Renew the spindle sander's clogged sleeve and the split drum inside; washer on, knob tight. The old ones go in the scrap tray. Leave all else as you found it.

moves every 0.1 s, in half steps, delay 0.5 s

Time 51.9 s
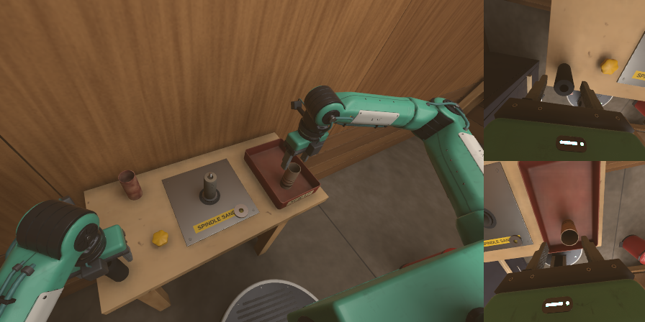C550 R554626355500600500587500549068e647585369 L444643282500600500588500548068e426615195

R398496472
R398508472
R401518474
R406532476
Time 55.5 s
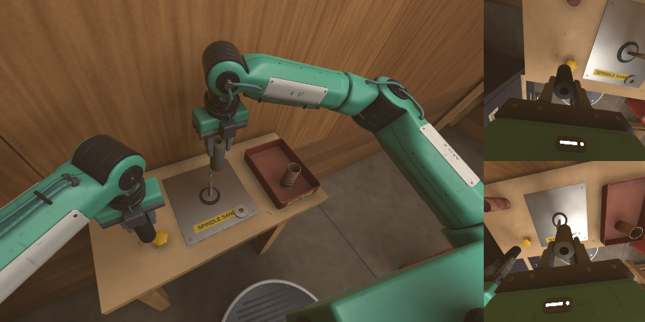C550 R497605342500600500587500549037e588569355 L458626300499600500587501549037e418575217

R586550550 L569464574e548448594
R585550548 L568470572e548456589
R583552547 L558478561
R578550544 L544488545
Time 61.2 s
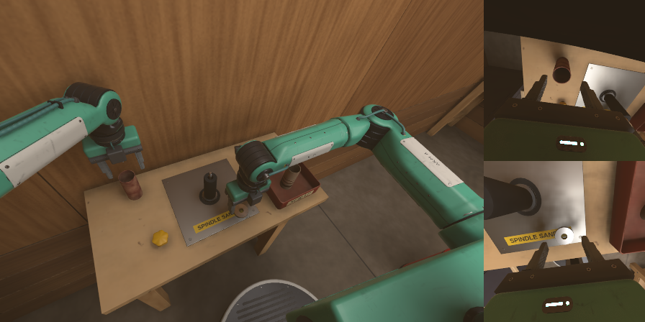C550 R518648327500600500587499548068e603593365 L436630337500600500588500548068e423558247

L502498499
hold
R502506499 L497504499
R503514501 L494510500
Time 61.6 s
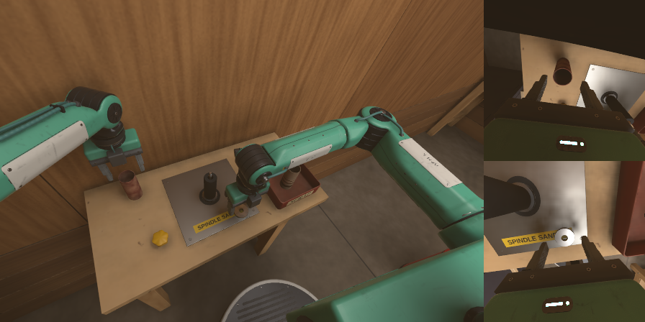C550 R518651327500600500587500549068e603594365 L436632337500600500588500548068e422559247

R503522501 L496526499
R502526499 L500540500
R504522499 L501542497
R504514499500500500460 L501532497
R502508499500500500460 L503522497
R501504497501500502460 L504514499500500500471
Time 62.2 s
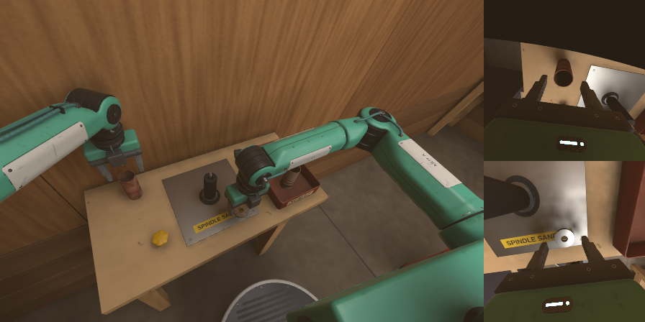C550 R518653327500600500587500549068e603595365 L435634337500600500588500548068e422559248

R501502497501500502490 L502508499
R501502497500500500490 L502504499
R501502497498500501490 L502500499e498506501
Le499506503
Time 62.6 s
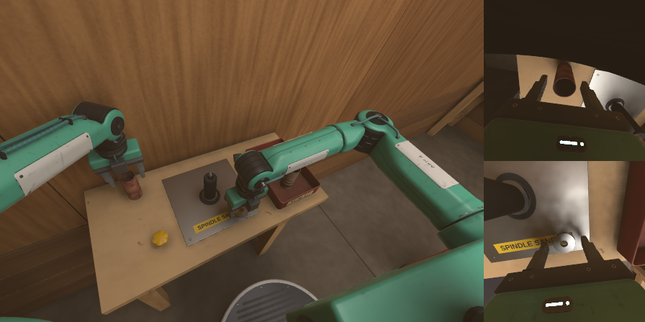C550 R518657328500600500587500548066e604598364 L434641337500600500588500548068e422562249

hold
R502502499500500500500
hold
hold
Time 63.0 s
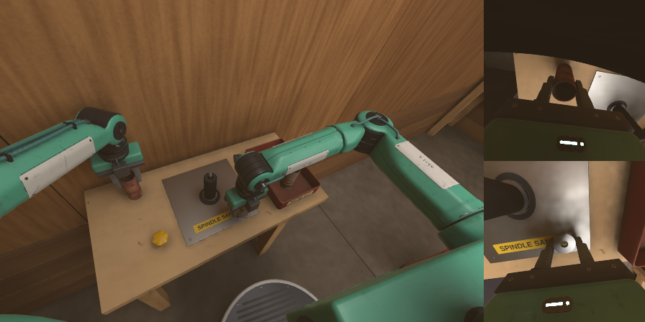C550 R518658328500600501588500548045e603598364 L435645337500600500588500548042e422562250

R502492499 L502488499
R504478501 L506476498
R516454505 L521456499
R532436513 L540442500
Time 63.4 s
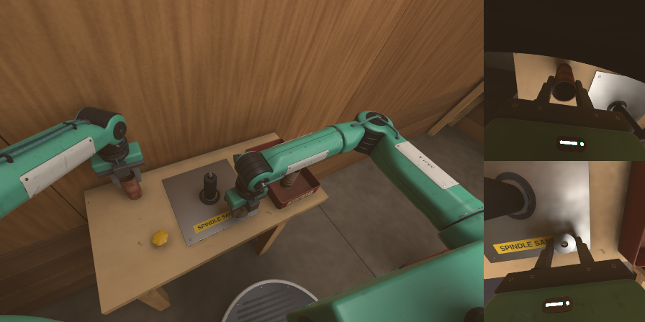C550 R518658328500600500588500548045e603598364 L435645337500600500588500548042e422563250

R547424522 L561434501
R557418528 L576432500
R560418529 L583434502e516468518
R558422529 L587438501e518468524
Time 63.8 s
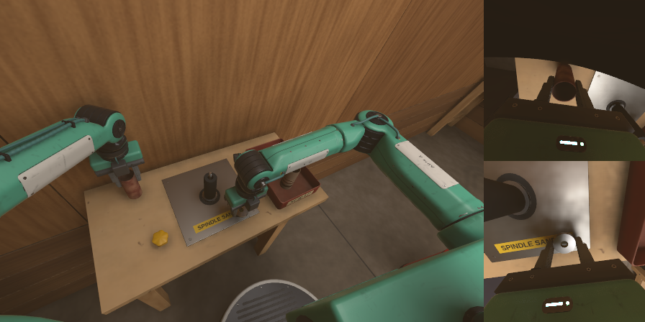C550 R518656328500600500588500548045e604597365 L435643338500600500588500548042e422562249

R550432526 L589442500e521464527
R543444522 L589442502e526460529
R530462515 L591446502e530460534
R520476508 L593448501
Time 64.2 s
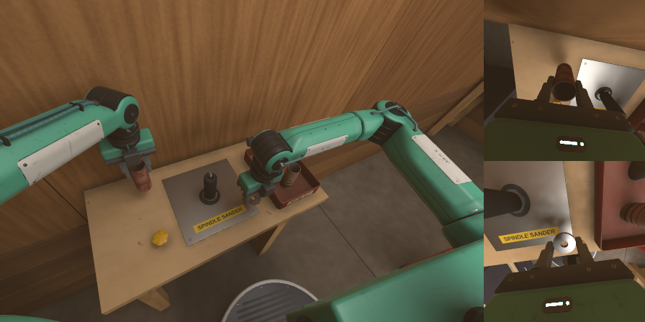C550 R527641332499600500587500549045e614589367 L446630338500600500588500548042e424556250

R509488501 L591456502
L589464502
L576480500
L557498500
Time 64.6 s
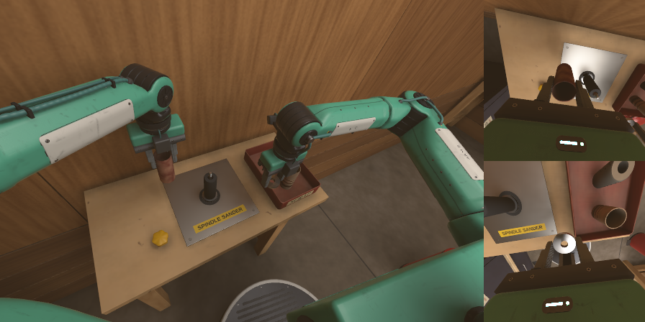C550 R538627338499600500587500549045e625582369 L464617339500600500588500548042e429548255

R502498499 L532520500
L515534499e498514520
L504532499
L501522497
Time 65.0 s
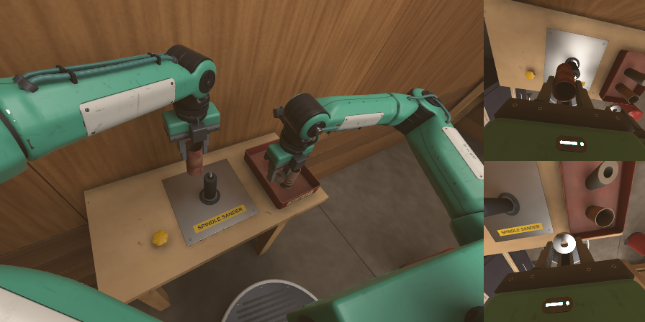C550 R540624339500600500587500549045e627580369 L481609340500600500588500548042e436538262

L501512497
L501506497
hold
hold
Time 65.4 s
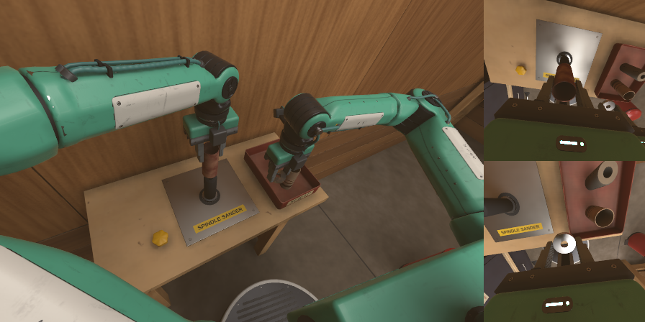C550 R540624339500600500587500549045e628580369 L491611340500600500588500548042e439537266

hold
L504504499
L506510498
L506512498
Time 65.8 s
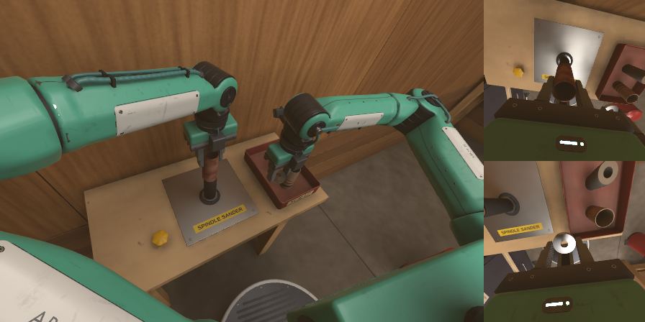C550 R540624339500600500587500549045e628580369 L491615340500600500588500548042e439538267

L504514499
L502520499
L502530499
L502544499
L504556499
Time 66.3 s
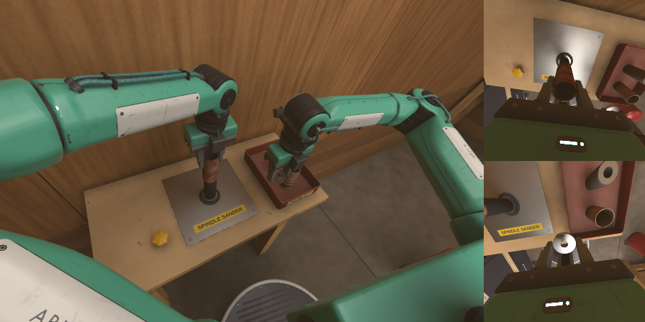C550 R540624339500600500587500549045e628580369 L491616340500600500588500548042e439539268

L503562497e494528525
L501560497
L502552499
L502540499
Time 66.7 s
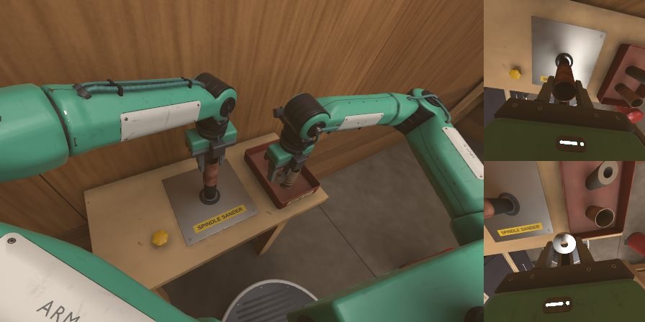C550 R540624339500600500587500549045e628580369 L492620340500600500588500548042e439540269

L501524497
L504514499500500500526
L504506499
hold
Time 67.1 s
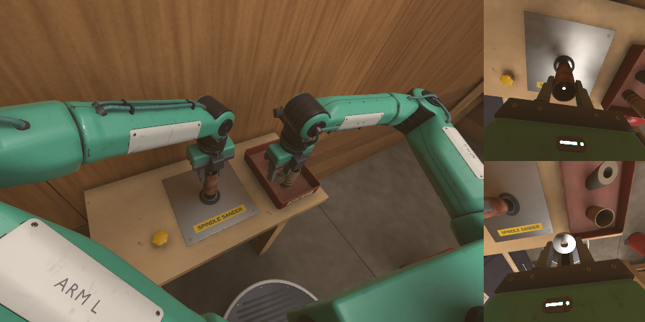C550 R540624339500600500587500549045e628580369 L492634340500600500588500548042e438545274

hold
L501498497
hold
hold
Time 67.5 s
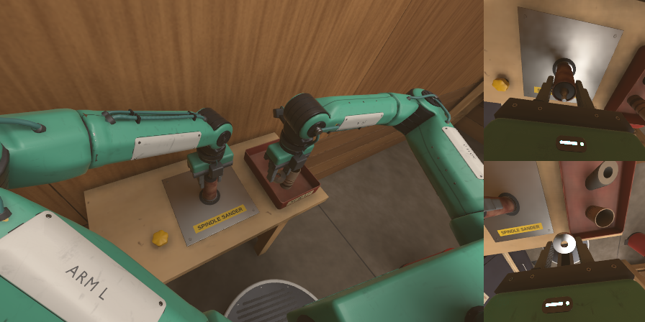C550 R540624339500600500587500549045e628580369 L492641340500600500588500548054e438547276

hold
L502486499500504500500
L501470497500510500500
L501446496500516500500
L498430492500518500500
L487426479500518500500e485488454
R501498497 L472436461501518502500e472502440
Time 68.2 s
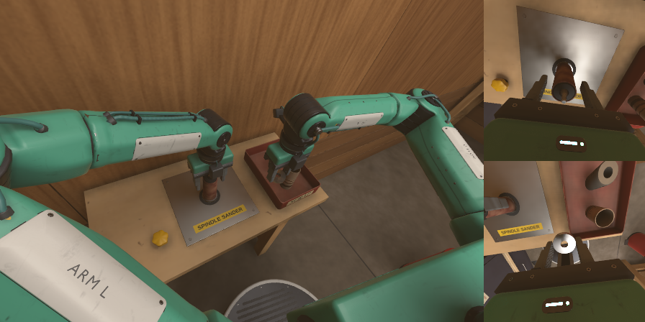C550 R540624339500600500587500549045e628580369 L492641340500600500588500548068e438547277

R491496499 L455462439501520502500e460516423
R479496499 L442490424500520500500
R457494497 L438516419500520500500
R436492498 L440532421500518500500
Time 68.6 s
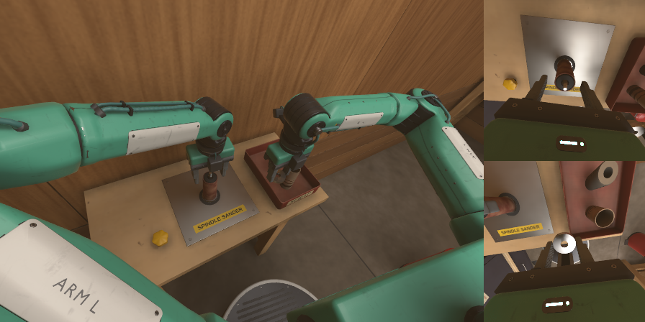C550 R540624339500600500587500549045e628580369 L491631339500600500592500539068e437544272

R418492500 L443546424499518503500
R408494501 L447556429499518503500e466578421
R403494500 L454562435499518503500e472584427
R403494498 L460564443498520501500
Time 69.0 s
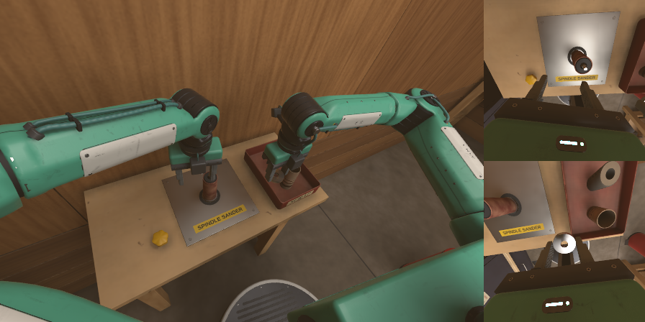C550 R538623339500600500587500549045e625580368 L482623328500600500597500525068e429547255

R409494498 L472558461500520500500
R418496500503500501500 L484548476500518500500
R435500500 L494534487499516503500
R451504499 L500522494499512503500
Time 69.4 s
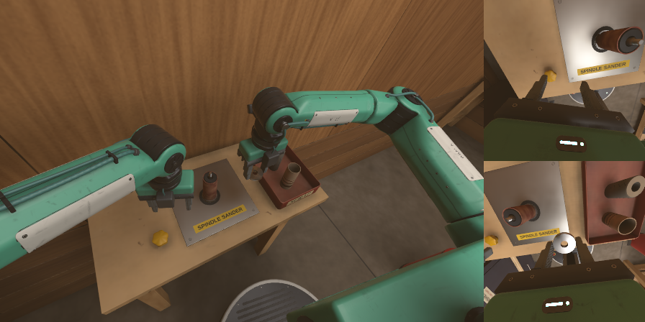C550 R521622339500600500587500549045e609579365 L470633312500600501599500511068e420562235

R473506500 L503512497500506500500
R489510499 L502506499
R499508498 L502502499500502500500
R501504497
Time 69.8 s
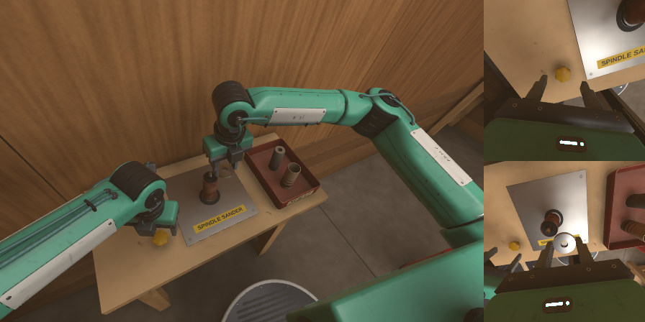C550 R501622339501600500587500549045e591578358 L463646303501600500600499497068e417575224

hold
hold
hold
R502506499 L503506501501502502500
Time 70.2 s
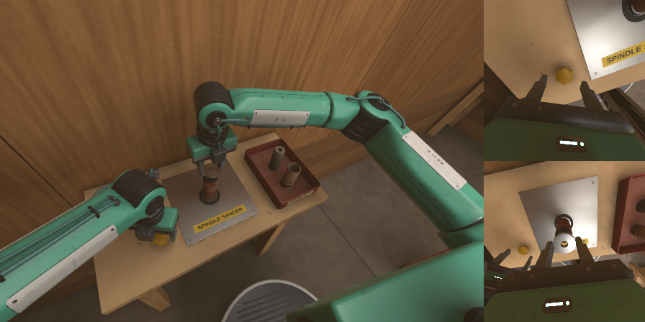C550 R493624339500600500587500549045e585578355 L463650302500600500600500491068e417576224

R502514499 L503518503501506502500
R502520499 L503528503500508500500
R504522499 L501534502502510499500
R504518499 L502528499500510500500
R502514499500500500523 L502518499500508500460
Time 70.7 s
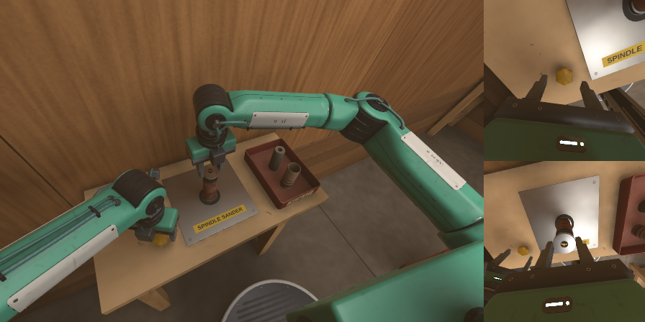C550 R493625339500600500587500549045e585579355 L463650302500600500600500490068e417576224

R501508497 L504510499500504500460
L503506497500502500460
L501502497500502500461
R504498499
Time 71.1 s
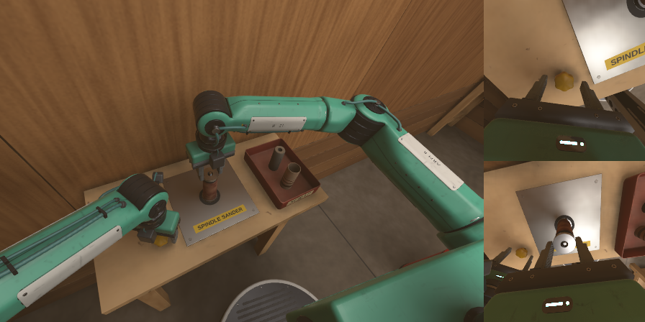C550 R493629339500600500587500549045e585581355 L463656303500600500599500485068e417575227

hold
hold
R502486499501500502540 L501492497500490500500
R506472500501500502540 L504480499500478500500
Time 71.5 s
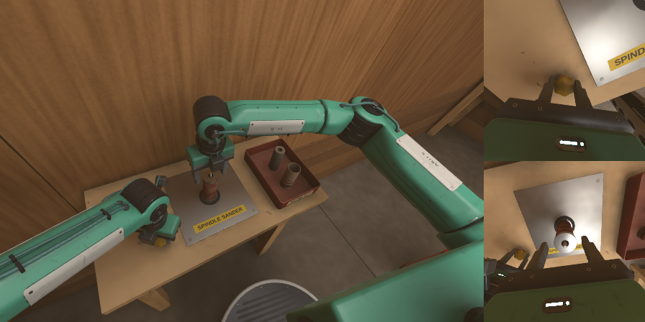C550 R493631339500600500587500549068e584582355 L463659303500600500598500481038e417575228

R527456504500500500538 L511460509500470500500
R550446511 L521446520501466502500e504472526
R576450521 L533434536500462500500
R594462524 L540432546500462500500
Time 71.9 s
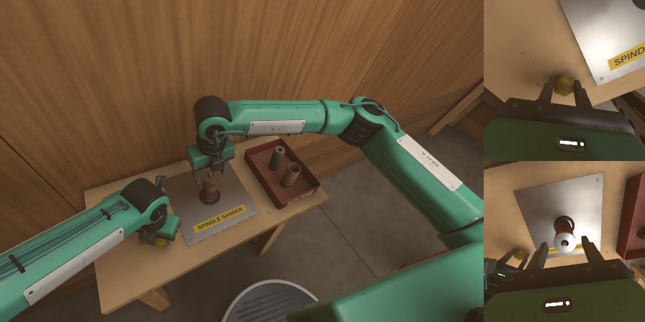C550 R493631339500600500587500549068e584582355 L463659303500600500598500480038e417575228

R603470525 L545432555500462500500
R605476525 L548436556500462500500
R605482525 L550438557502462499500e529442570
R605486525 L550438557502462499500
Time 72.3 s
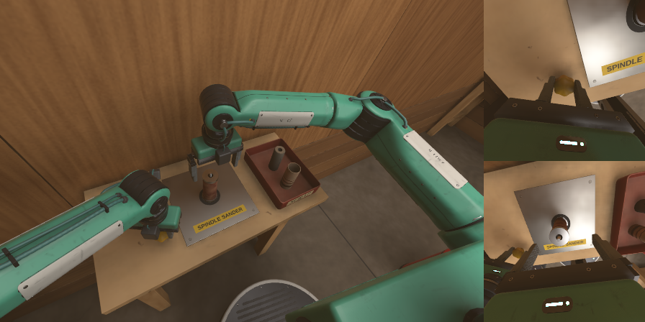C550 R498623340500600500587500549110e589578358 L465652305500600500600500501038e418572230

R607490524497502499500 L551442559499462498500
R604492523 L552446561499462498500
R591492521 L549456560502462499500
R573494516 L545466555502462499500
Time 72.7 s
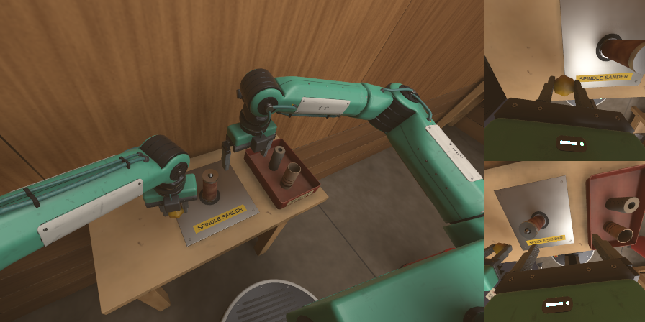C550 R519617346499600501587500549110e609576365 L473638316499600500596501529038e422558244

R552496510 L535484543500462500500e534478552
R532498506 L526500529500462500500
R513498502 L513510515502468499500
R504498499 L505514503502476499500
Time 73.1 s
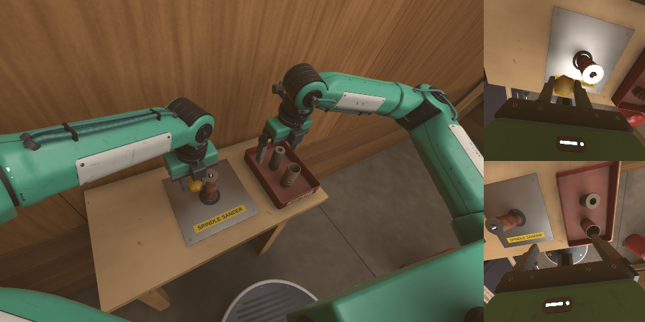C550 R538615351499600500588500548110e631577368 L482627328500600499585500552038e431545258

R501498497 L501510497500486500500
L501506497500494500500
hold
hold
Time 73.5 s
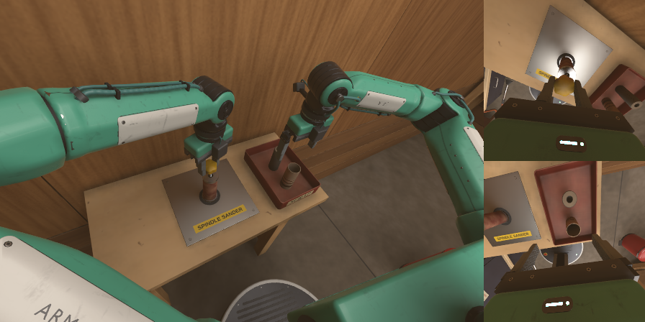C550 R552614355499600500588501548110e643578368 L491621339500600499567501575038e439539269

hold
L499502498
L499506498
L500510500
